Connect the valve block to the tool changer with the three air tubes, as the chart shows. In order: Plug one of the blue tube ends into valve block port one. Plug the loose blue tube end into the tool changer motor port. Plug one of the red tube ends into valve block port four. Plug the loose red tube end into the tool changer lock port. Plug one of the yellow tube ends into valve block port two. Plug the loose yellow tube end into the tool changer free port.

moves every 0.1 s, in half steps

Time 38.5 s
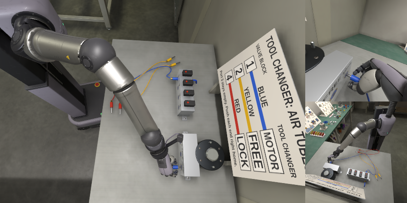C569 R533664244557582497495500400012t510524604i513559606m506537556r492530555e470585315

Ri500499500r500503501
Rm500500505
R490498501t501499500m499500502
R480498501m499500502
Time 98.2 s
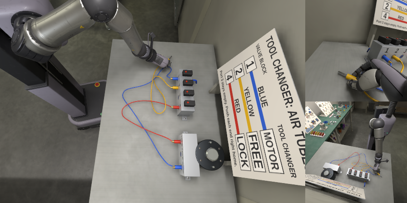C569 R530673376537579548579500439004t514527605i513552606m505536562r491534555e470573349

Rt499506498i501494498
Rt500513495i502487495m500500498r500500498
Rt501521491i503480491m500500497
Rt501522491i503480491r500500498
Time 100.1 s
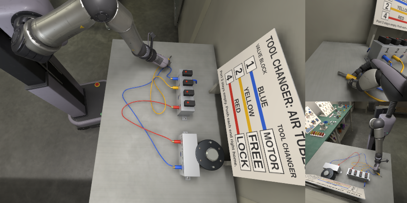C569 R530673376537579548579500439001t514529604i513550605m506537555r492530554e470573349

R499456498500506500500
R498418494500510500500
R496392485500514500500
R488392452500522500500
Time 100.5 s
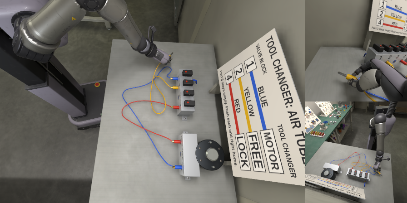C569 R530662375540579546576500435001t513529604i513550605m506537555r492530554e465566350

R483410415500528500500
R480444378498534501500
R478472356498536501500
R476494348498536501500
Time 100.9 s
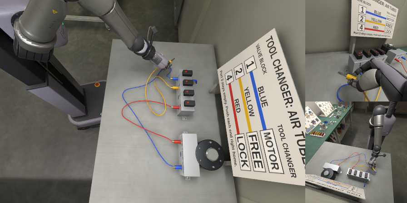C569 R528653356547580538563500423001t513529604i513550605m506537555r492530554e457556345

R474502343500536500500
R475506340500536500500
R473508342500534500500
R473508342498534501500
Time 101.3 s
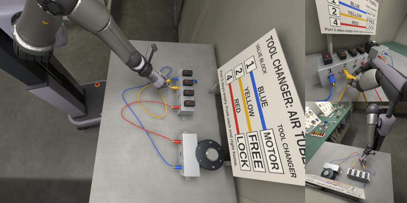C569 R525654331553580529548501412001t513529604i513550605m506537555r492530554e455555333

R473508342498534501500
R474506343498536501500
R476506342498536501500
R475506340498536501500
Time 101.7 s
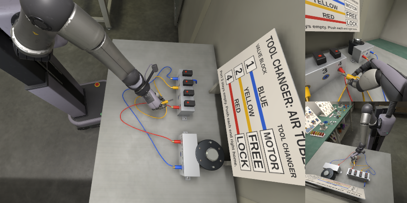C569 R522655309556580520533501406001t513529604i513550605m506537555r492530554e453556322

R475506340498536501500
R475506340498536501500
R476506342500536500500
R476508342500534500500
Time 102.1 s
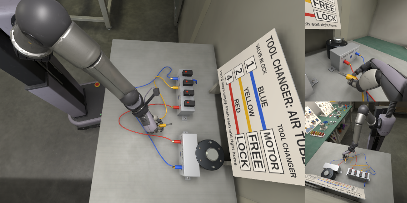C569 R518657281559580508512501401001t513529604i513550605m506537555r492530554e452559315

R481510345498534501500
R500520364498530501500
R525530390497526500500
R541534428497518500500
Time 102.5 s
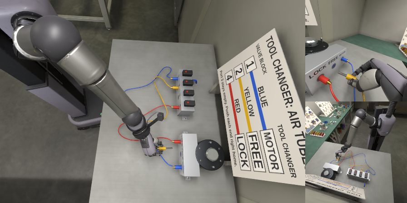C569 R519660260559581498497501400001t513529604i513550605m506537555r492530554e455565310

R546534461499512498500
R534522484500506500500
hold
hold
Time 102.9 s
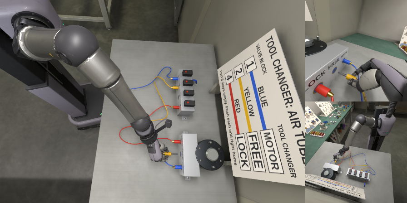C569 R525664256559581496493500400001t513529604i513550605m506537555r492530554e462572312

hold
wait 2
R504498502
R510496499
R517496499
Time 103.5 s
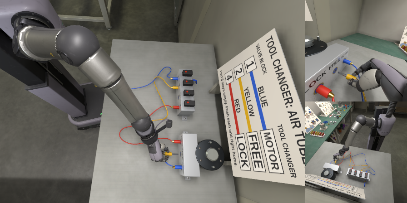C569 R525664256559581496493500400001t513529604i513550605m506537555r492530554e463573313

R520496499
R520498502
R518500503
R515500503
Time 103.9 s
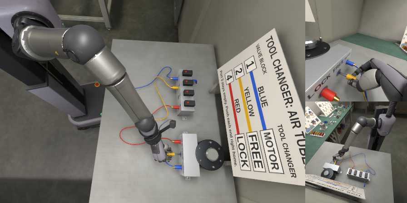C569 R528664256559581496493500400001t513529604i513550605m506537555r492530554e465575315

R515500503
R514500501
R514498501
R517498501
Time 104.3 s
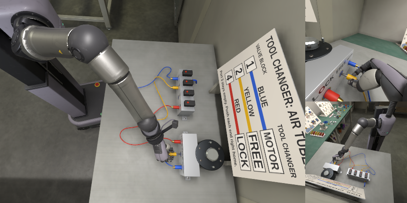C569 R530664256559581496493500400001t512530604i513550605m506537555r492530554e467577317

R518498503
R517498501
R513500502
hold
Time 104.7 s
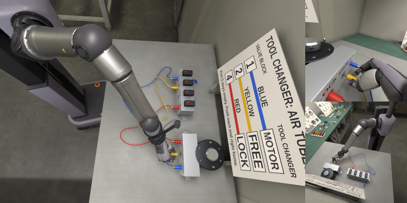C569 R532664256559581496493500400001t512529604i513550605m506537555r492530554e469578319

hold
R496500501500498500500t503516494i503485494r500499501
R487500500500496500500t501506498i501495498
R476502499500492500500t500499500i500501500r500500499
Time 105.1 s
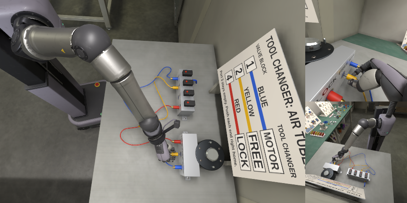C569 R532664256559581496493500400002t513529604i514550605m506537555r492529554e468577318

R466502500500490500500t499498500i499502500r500501499
R467502502t499497500i499503500
hold
hold
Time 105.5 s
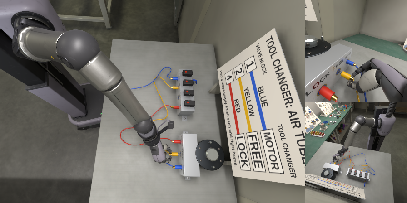C569 R527664255559581499497500400007t512526604i513553605m506536555r492530553e463574310

Rm500501503r500502501
Rm500500504r500503502
Rm500500503
Rt500504500i500495500m500500505r499502501
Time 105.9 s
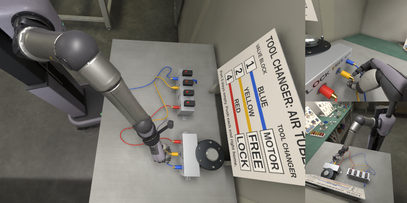C569 R527664256559581499498500400007t512525604i513554605m506537558r492533555e462574310

Rt500505500
Rt500505500i501494500
Rt500505500i501494500
Rt500505500i501494500
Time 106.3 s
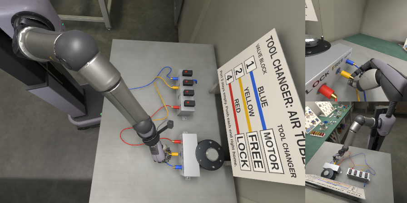C569 R527664256559581499498500400000t512530605i513548606m506537562r491534555e462574310

Rt500505500i500499500
Rt500507499i500499499
R501498502t500508499i500499499
Rt501509497i502489497
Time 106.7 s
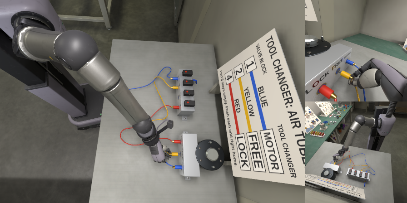C569 R527664256559581499498501400000t512531606i513547606m506537562r491534555e462574310

R504498502t502517494i503481493m500500498r500500498
Rt503524489i505474488m500500497
R511498504t503525489i504473487r500500497
R517498504m500500497
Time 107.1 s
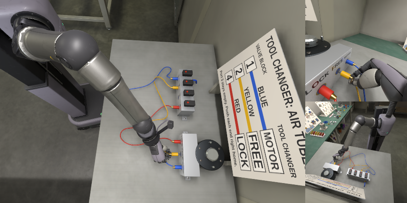C569 R527664256559581499497501400000t511532605i514545606m506537559r491534553e462574310

R521498506r500500498
R526498506m500500497r500500498
R531498508r500500498
R535498507
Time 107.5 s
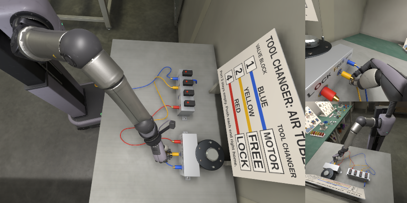C569 R529664256559581499497501400000t509533605i514545606m506537556r491534550e464575313

R536498509499498498500m500500498r500501498
R533498508
R528498508
R526496506m500500498r500501498
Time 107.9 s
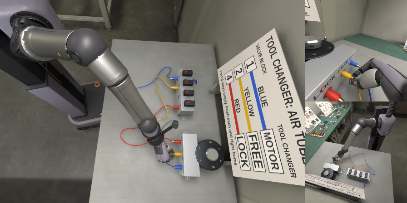C569 R531665256558581498497500400000t510533605i514545606m506537555r491535549e467577315

hold
hold
hold
hold
R517496504
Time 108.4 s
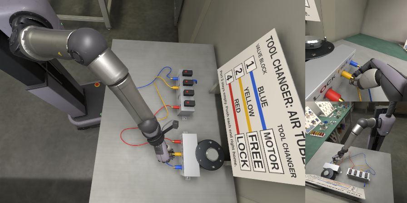C569 R531665256558581498497500400000t509533605i514545606m506537553r491535547e467578316

R508496504
R496496501
R486496502
R486496502
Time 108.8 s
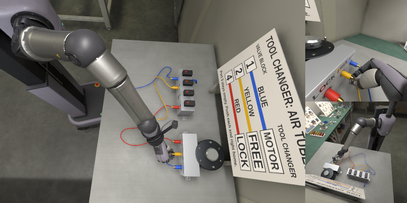C569 R531665256559581499497500400000t510533605i514545606m506537553r491535547e465576313

R487496503
hold
hold
hold
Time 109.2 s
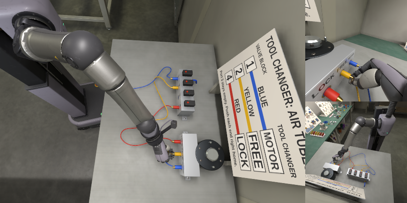C569 R530665256559581499498500400000t511533605i514545606m506537553r491535547e464575312

hold
R491496502t504520492i504478490m500501500
R491494502t502505497i500496498m500500504r500499503
R487480500t502487500i499513500m500500505r500499507
R477462501t501482500i499520500m500498507
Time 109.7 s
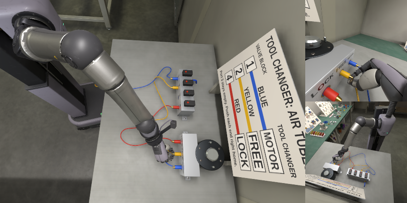C569 R529664256559581499498500400004t514527605i513550606m506537557r491534552e464575312

R464438501t498480499i499522498m500500506r500500505
R447422503t499488499i499512499r500499503
R429414503t500496500i500503500
R410410503
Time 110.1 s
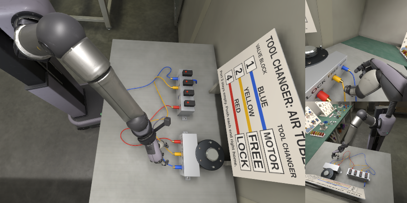C569 R522652256559581499498500400027t512512604i512566605m506537562r491533556e457565312

R396412504i500499500
R390414507
R395422506
R405432505
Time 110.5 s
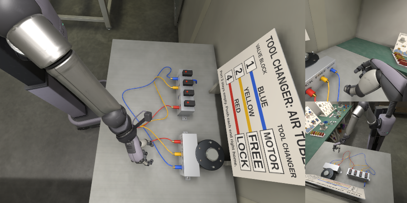C569 R506639256559580499498500400026t513513605i512566605m506537562r491533556e442552312

R424446504
R444460503e453470522
R466476503e476482518
hold
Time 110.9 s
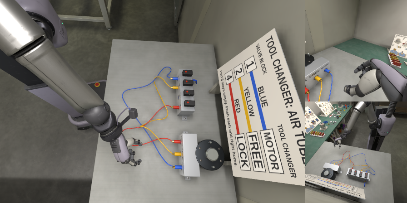C569 R497633256559581499498500400026t513513605i512566605m506537562r491533556e432546315

hold
hold
hold
hold
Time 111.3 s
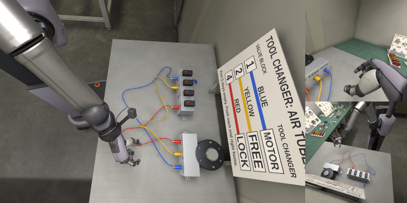C569 R496633256559581499498500400026t513513605i512566605m506537562r491533556e432546316

hold
hold
hold
hold
